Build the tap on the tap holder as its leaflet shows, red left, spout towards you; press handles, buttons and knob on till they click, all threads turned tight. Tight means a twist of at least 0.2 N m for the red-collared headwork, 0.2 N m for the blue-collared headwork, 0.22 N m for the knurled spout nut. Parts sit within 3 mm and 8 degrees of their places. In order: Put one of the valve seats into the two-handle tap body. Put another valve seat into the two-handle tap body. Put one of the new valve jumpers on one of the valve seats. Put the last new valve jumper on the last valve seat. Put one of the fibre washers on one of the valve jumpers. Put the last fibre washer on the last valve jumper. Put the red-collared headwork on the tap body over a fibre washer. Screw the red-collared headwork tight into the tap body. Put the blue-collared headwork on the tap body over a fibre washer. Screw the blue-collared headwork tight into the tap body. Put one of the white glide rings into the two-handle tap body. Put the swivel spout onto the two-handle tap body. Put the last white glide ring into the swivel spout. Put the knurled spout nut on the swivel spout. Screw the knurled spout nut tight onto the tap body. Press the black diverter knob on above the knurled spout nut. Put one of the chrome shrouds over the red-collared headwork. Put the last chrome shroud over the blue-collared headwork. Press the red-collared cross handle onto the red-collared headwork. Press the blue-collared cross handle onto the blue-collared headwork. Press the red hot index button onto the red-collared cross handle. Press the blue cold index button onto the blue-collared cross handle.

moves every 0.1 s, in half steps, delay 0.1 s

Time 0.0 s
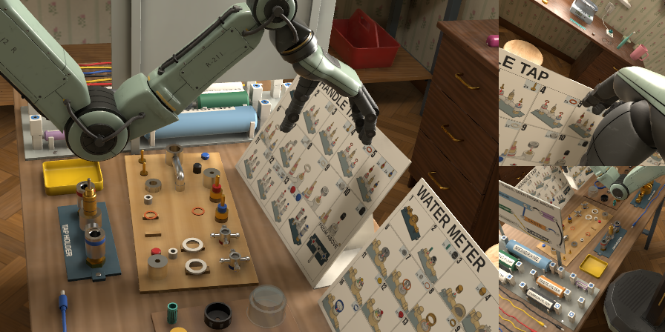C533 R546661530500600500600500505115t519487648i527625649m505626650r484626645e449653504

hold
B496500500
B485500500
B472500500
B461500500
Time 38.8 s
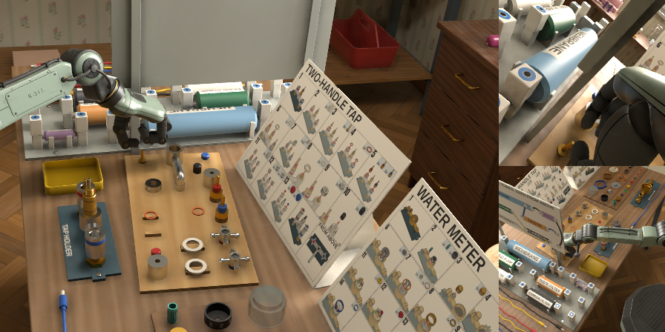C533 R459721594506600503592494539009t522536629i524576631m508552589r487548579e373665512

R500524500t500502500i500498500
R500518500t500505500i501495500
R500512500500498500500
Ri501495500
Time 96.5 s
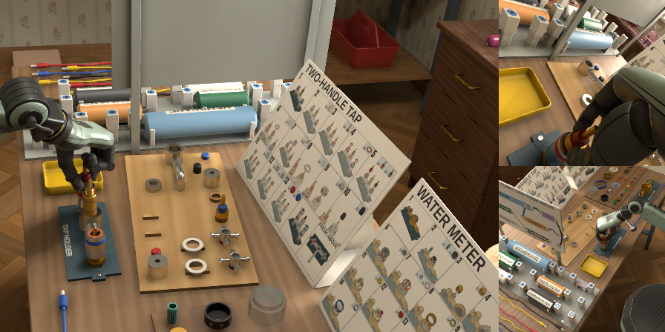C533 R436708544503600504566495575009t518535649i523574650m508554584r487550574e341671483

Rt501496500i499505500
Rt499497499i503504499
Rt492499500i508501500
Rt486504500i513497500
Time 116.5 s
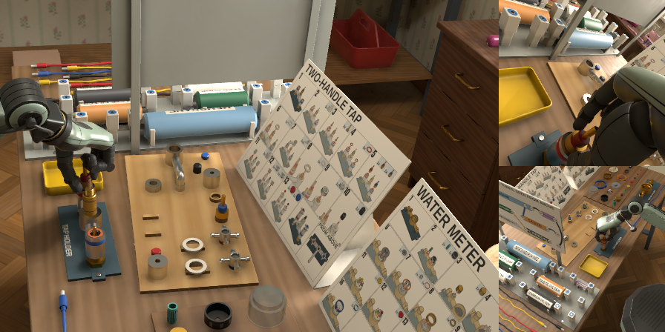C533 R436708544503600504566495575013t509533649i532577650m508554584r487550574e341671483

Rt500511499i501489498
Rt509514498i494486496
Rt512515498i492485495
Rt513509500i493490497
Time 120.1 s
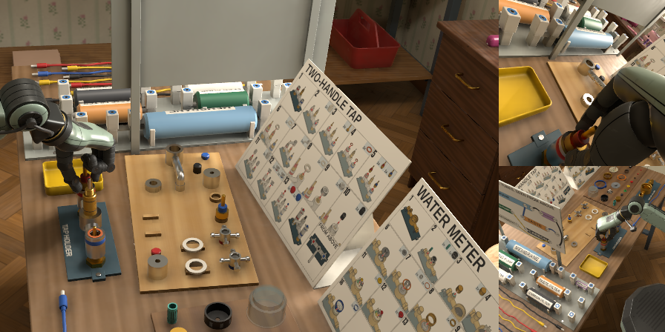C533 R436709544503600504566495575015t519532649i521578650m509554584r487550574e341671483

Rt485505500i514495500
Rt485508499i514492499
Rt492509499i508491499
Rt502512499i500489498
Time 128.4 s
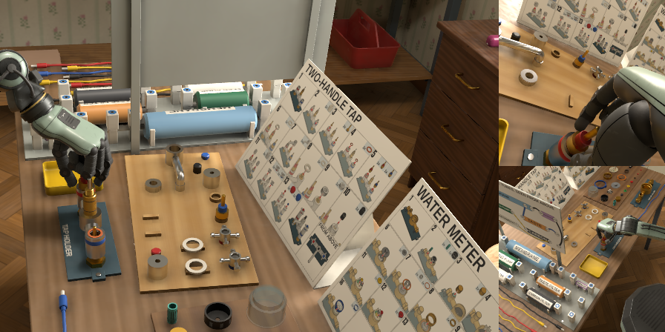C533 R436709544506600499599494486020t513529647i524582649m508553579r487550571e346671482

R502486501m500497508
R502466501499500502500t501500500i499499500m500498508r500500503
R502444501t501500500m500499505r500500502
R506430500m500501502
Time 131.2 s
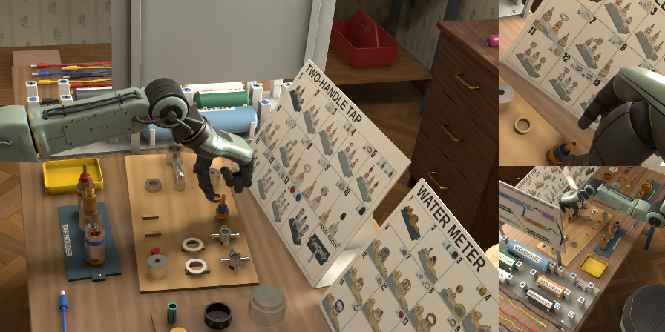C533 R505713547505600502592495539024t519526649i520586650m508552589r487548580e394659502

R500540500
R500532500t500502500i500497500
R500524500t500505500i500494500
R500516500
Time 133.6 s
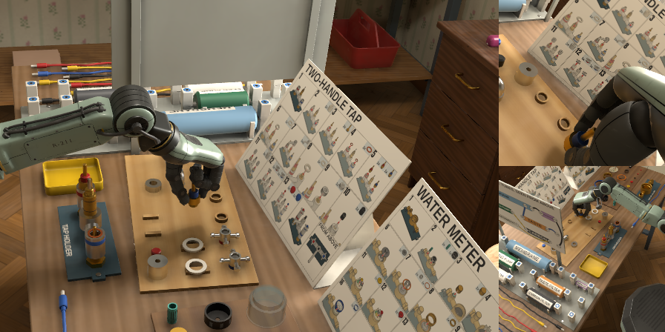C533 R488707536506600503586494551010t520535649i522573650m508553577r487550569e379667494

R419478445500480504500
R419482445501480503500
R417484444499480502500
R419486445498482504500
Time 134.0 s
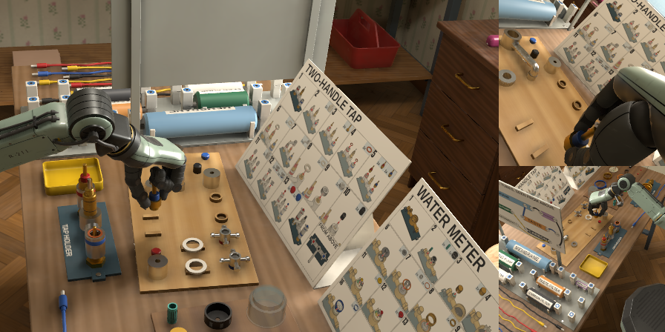C533 R467702522505600504576494565010t520535648i522574650m508554576r487551567e361671487

R425490450498484504500
R438494457499486502500
R448498464499490502500
R463502474498494504500
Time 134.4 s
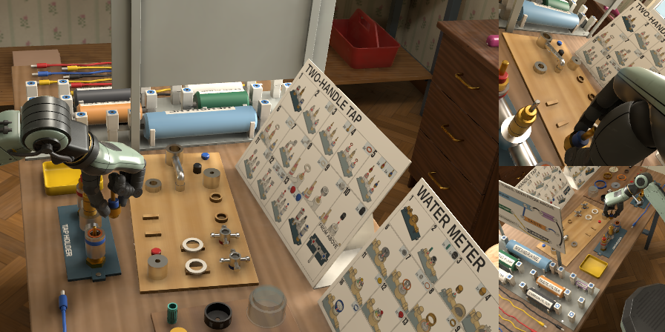C533 R453699512505600504568494573010t520535648i522574650m508554576r487551567e352671486

R476506484498496504500
R488506493
R496502498
hold
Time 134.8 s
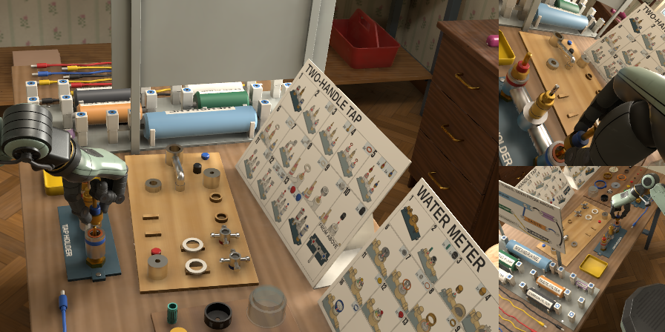C533 R447700508504600504566495575010t520535648i522574650m508554576r487551567e348671486

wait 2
R501500498
R499504497
R498508499
R498510499
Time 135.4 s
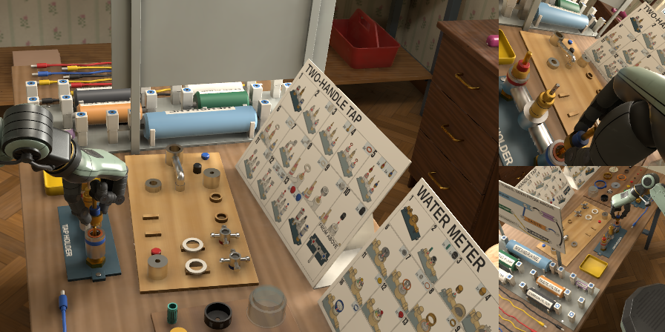C533 R447701508503600503566495575010t520535648i522574650m508554576r487551567e347671486

R500510500
R500510500
R500510500
R500510500
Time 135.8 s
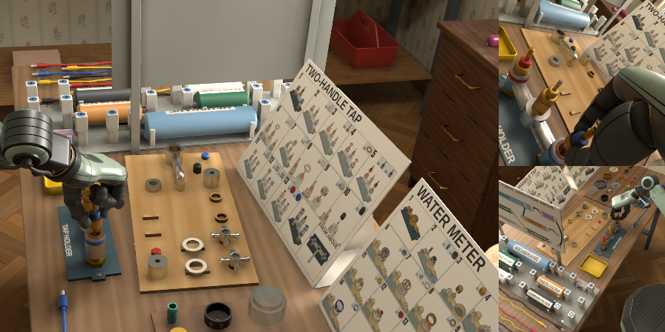C533 R447703508503600503566495575010t520535648i522574650m508554576r487551567e347671486

R500510500
R500510500
R498508499
R498508499
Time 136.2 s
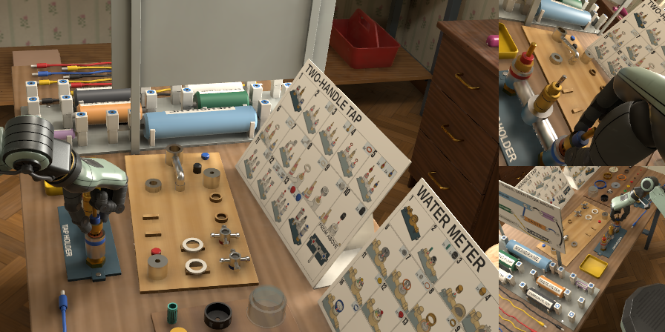C533 R447705508503600503566495575010t520535648i522574650m508554576r487551567e346671486

R500506500
R500506500
hold
R500502500t503516496r500501500
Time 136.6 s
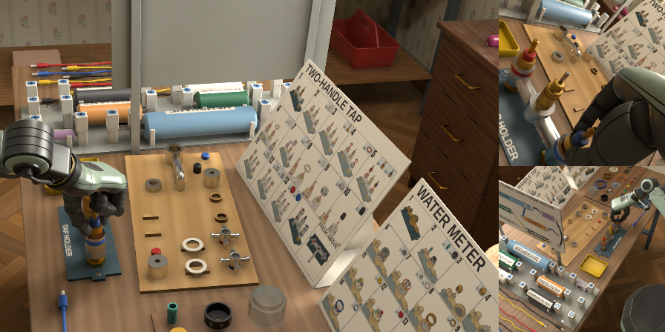C533 R447707508503600503566495575010t520535648i522574650m508554576r487551567e346671486

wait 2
Rt501508498i501492498m500500501r500499501
Rt499496500i500504500m500500503r500499502
Rt498496500i502505500m500500504r500499503
Rt492498500i507502500r500499503
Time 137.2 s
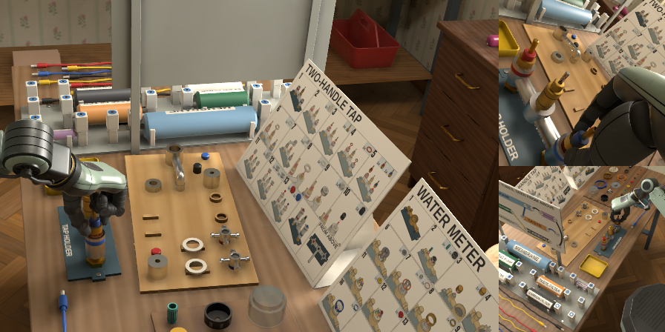C533 R447707508503600503566495575014t520533648i522577650m508554578r487551569e346671486

Rt487503500i513497500m500500503r500499503
Rt484508500i514492500
Rt489509500i510492500m500500502r500500502
Rt499511500i502490499
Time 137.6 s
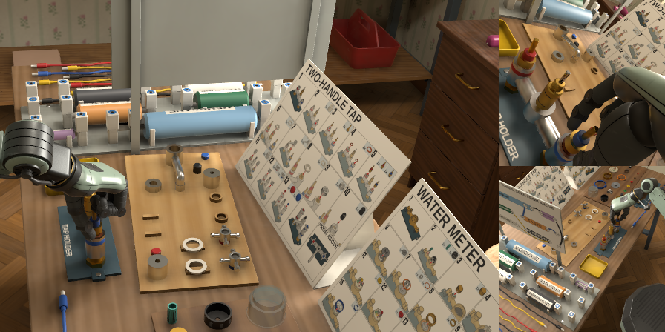C533 R447707508503600503566495575008t505536649i537573651m508554581r487550572e346671486

Rt508513499i494487497m500500501
Rt513515498i491484495m500500501r500500501
Rt514509499i493489496
Rt514508499m500500501
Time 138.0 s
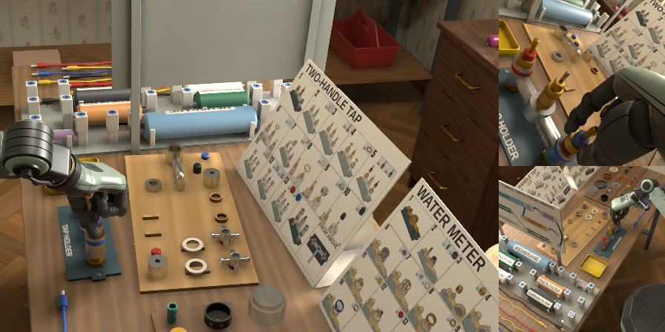C533 R447707508503600503566495575000t505543649i535567650m508554582r487550573e346671486

Rt515509498i494489495
Rt515510497i493489495r500500501
Rt515512496i492489494
Rt515513495i492488494m500500501
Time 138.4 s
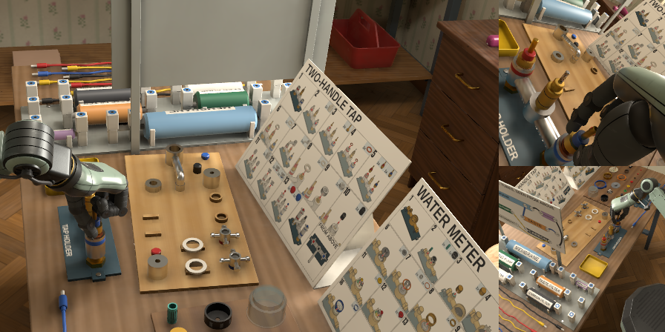C533 R447707508503600503566495575005t511538649i531571651m508554583r487550574e346671486

Rt514515495i493486494
Rt513516495
Rt511517495i498484495
Rt505500500i498501500
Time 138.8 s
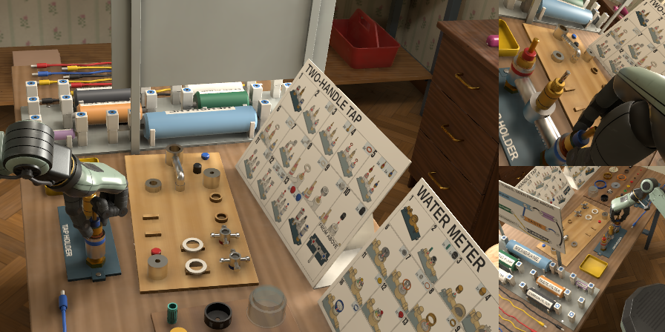C533 R447707508503600503566495575010t519535649i522574651m508554584r487550574e346671486

Rt503497500i498504500
Rt501496499i499504499
Rt495497499i504503499
Rt488501500i512499500
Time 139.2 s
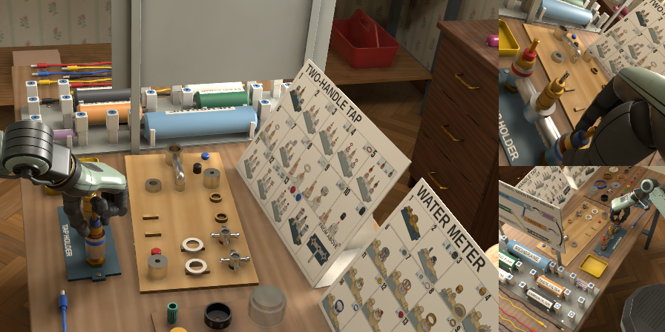C533 R447707508503600503566495575015t520531648i522578650m508554584r487550574e346671486

Rt483506500i516494500
Rt485509500i514491500
Rt494511499i506490499
Rt505513499i497488498
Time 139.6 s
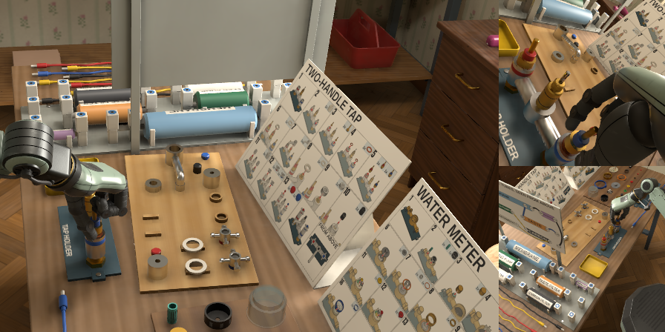C533 R447707508503600503566495575004t503539649i539570650m508554584r487550574e346671486

Rt512515499i492485496
Rt514510499i492488496
Rt514509499i493489496
Rt514509498i493489495
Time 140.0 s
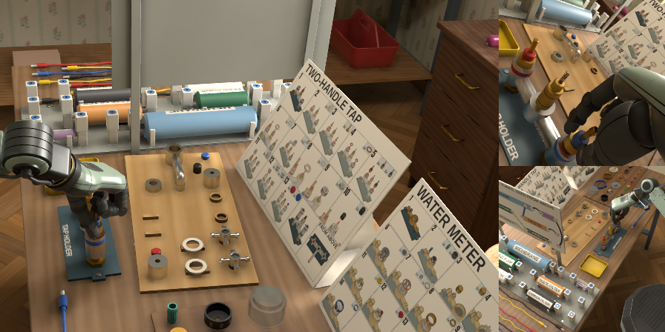C533 R447707508503600503566495575000t506542649i535567651m508554584r487550574e346671486

Rt515510498i493489495
R500502500t515511496i492488494
Rt516513496
Rt516514495i493486494
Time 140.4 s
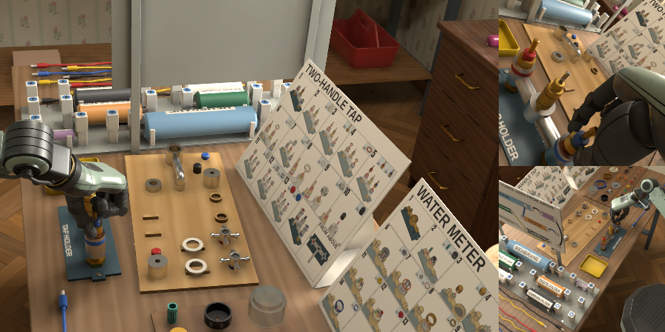C533 R447707508503600503566495575007t511537649i529572651m508554584r487550574e346671486

Rt515516495i495485494
hold
Rt505500500i496501500
Rt503498500i498503500
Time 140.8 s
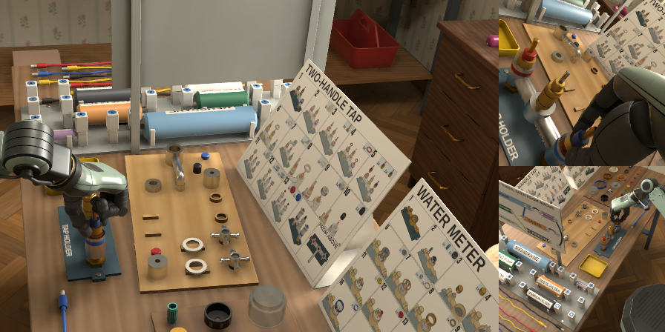C533 R447707508503600503566495575011t520534649i522574651m508554584r487550574e346671486

Rt502496500i498504500
Rt498497499i502503499
Rt491500500i509501500
Rt484505500i515496500
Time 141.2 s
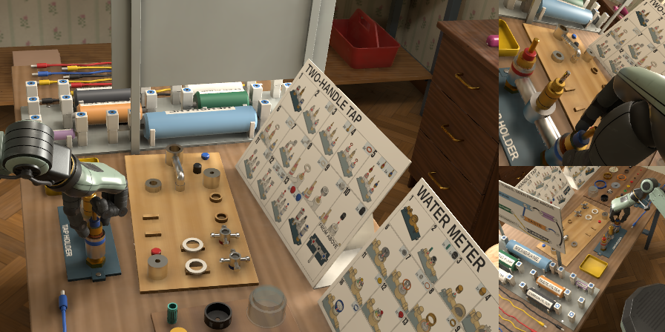C533 R447707508503600503566495575016t520531649i522578650m508554584r487550574e346671486

Rt483509500i515492500
Rt490510499i509491499
Rt501512499i500489498
Rt510514499i493486497
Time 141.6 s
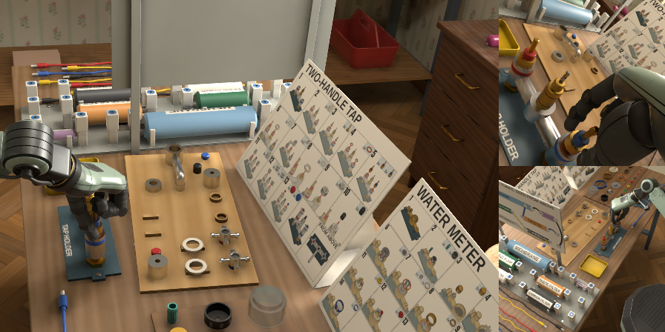C533 R447707508503600503566495575003t503540648i538570650m508554584r487550574e346671486

Rt513515498i492485495
Rt514509499i493488496
Rt515509499i494489496
Rt515509498i493489495
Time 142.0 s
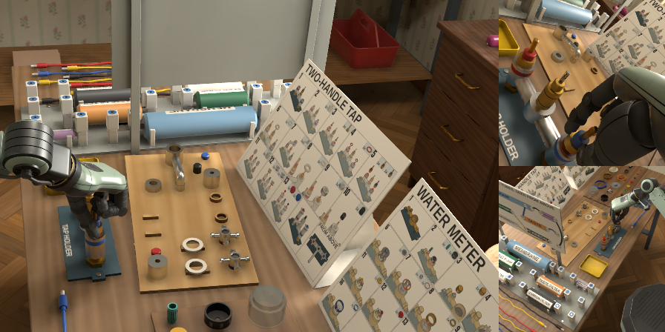C533 R447707508503600503566495575000t506541649i535568651m508554584r487550574e346671486

Rt516511497i493489494
Rt516512496i492488494
Rt516514495i493487494
Rt515515495i494486494
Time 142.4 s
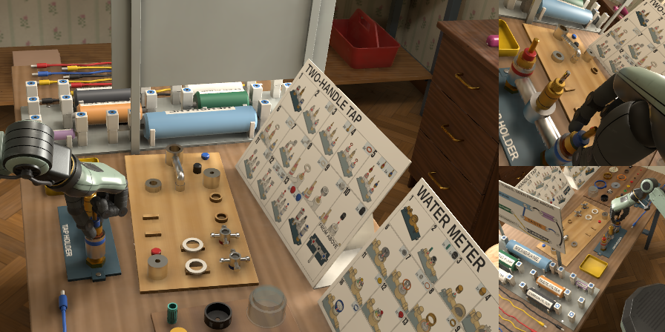C533 R447707508503600503566495575007t511537649i529572651m508554584r487550574e346671486

Rt513517495i496484495
Rt511518495i498484495
Rt504499500i497502500
Rt502496499i499504499
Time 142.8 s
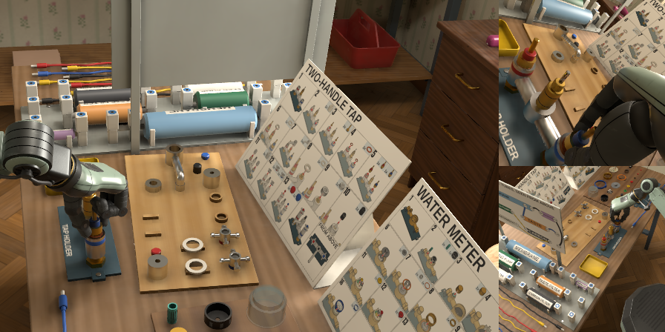C533 R447707508503600503566495575011t521535649i521575651m508554584r487550574e346671486

Rt500496499i500504499
Rt494498500i506502500
Rt487503500i513498500
Rt483508500i516493500
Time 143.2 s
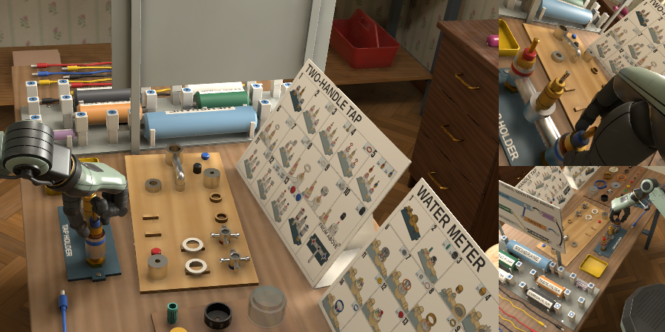C533 R447707508503600503566495575016t518531649i524578650m508554584r487550574e346671486

Rt486510500i512491500
Rt496510500i504490499
Rt507513499i496487497
Rt513515498i492484495
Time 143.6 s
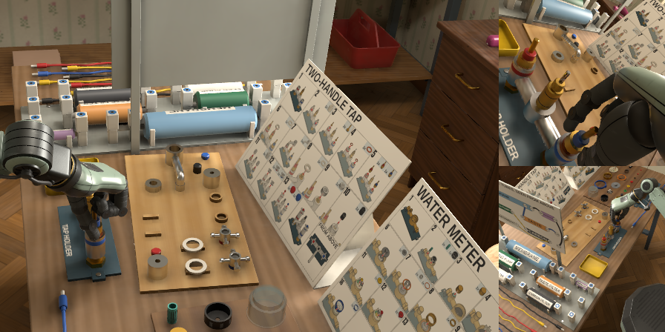C533 R447707508503600503566495575001t503541649i538568650m508554584r487550574e346671486

Rt514510499i492488496
Rt514509499
Rt514509498i492489495
Rt515511497
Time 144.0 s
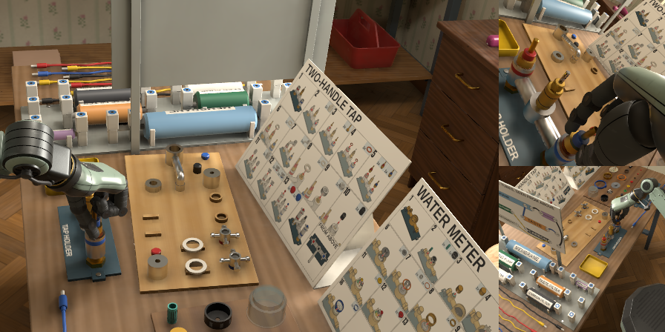C533 R447707508503600503566495575002t506540649i534568651m508554584r487550574e346671486

Rt516512496i493488494
Rt516513495i493487494
Rt516515495i493487494
R500500500t514516495i494485494
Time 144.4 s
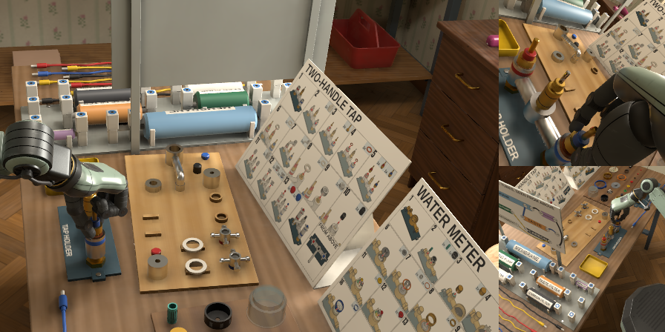C533 R447707508503600503566495575009t514536649i527573651m508554584r487550574e346671486

Rt512518495
Rt505500500i496501500
Rt503497500i498504500
Rt501496500i499505500
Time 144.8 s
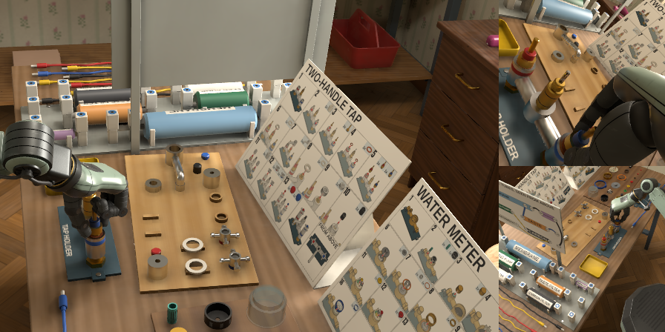C533 R447707508503600503566495575012t520534649i521575651m508554584r487550574e346671486

Rt497498500i504503500
Rt489501500i510500500
Rt484506500i516494500
Rt484509499i515491499
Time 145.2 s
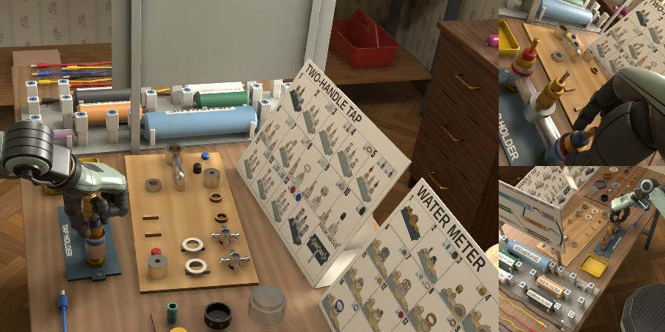C533 R447707508503600503566495575014t511533649i531577651m508554584r487550574e346671486

Rt492510499i508491499
Rt503512499i498489498
Rt511514498i492485496
Rt513515498i492485495
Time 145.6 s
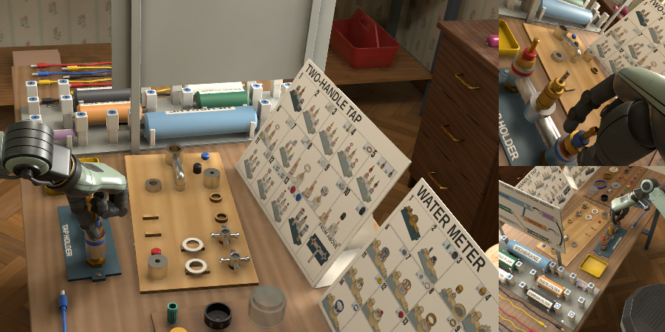C533 R447707508503600503566495575000t504542649i537567650m508554584r487550574e346671486

Rt514510499i493489496
Rt514509499i493489496
Rt515510498i492489495
Rt516511497i493489495
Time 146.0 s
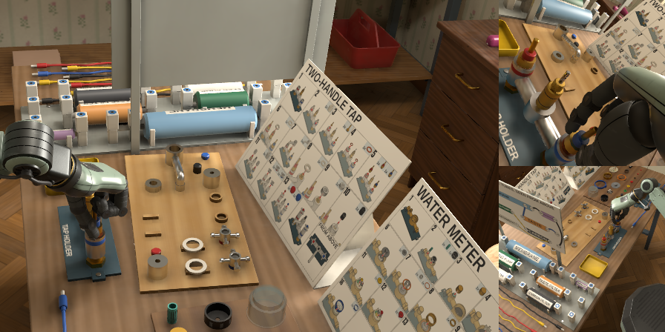C533 R447707508503600503566495575002t506540649i534568651m508554584r487550574e346671486

Rt516513496i492488494
Rt516514495i493487494
Rt515516495i494486494
Rt514517495
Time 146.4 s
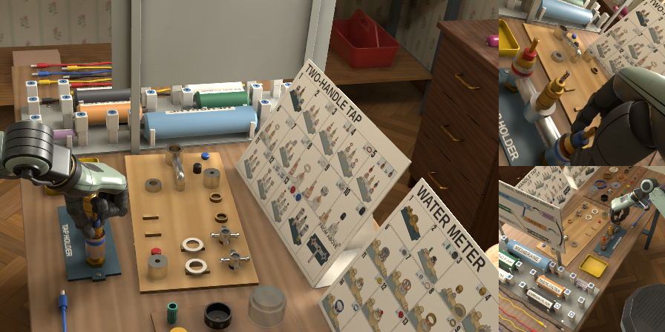C533 R447707508503600503566495575009t513536649i525573651m508554584r487550574e346671486

hold
Rt504499499i498502500
R497500503502500501500t502496499i499504500
Rt499496500i501504500
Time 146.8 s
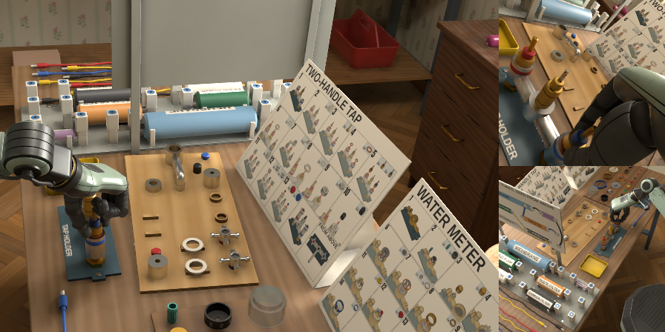C533 R447707508503600503566495575012t520533649i521576651m508554584r487550574e346671486

Rt493499500i507501500
Rt486504500i514497500
Rt483509500i516492500
Rt488510500i511491500
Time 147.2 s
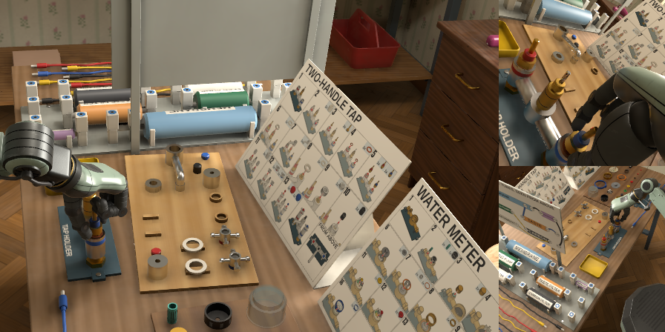C533 R447707508503600504566495575013t511533649i531576651m508554584r487550574e346671486

Rt499511499i502490498
Rt509514498i494486496
Rt513515498i491484495
R500500500t514510500i493489497
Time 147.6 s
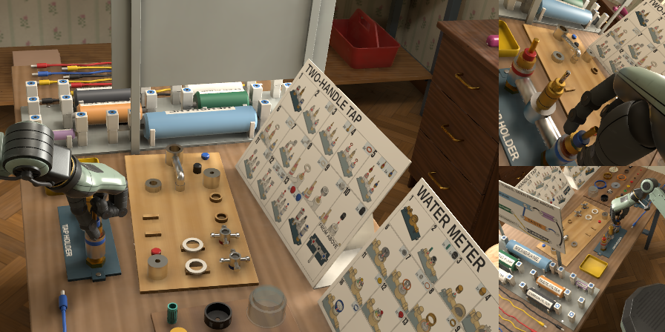C533 R447707508503600504566495575000t505542648i536566650m508554584r487550574e346671486

Rt514509499i493490496
Rt515510498
Rt514511496i493489494
Rt514513496i493488494
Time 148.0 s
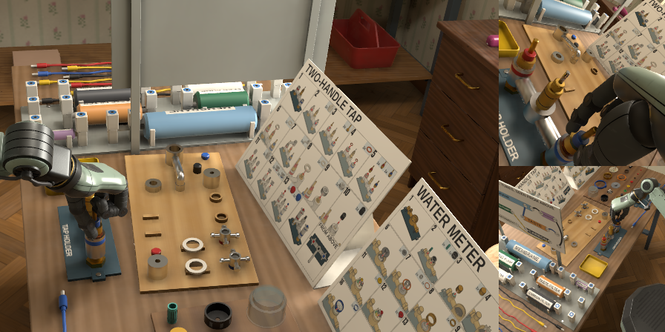C533 R447707508503600504566495575004t509538649i533569651m508554584r487550574e346671486

Rt515514495i493487494
Ri494486494
Rt513517495
Ri498484495
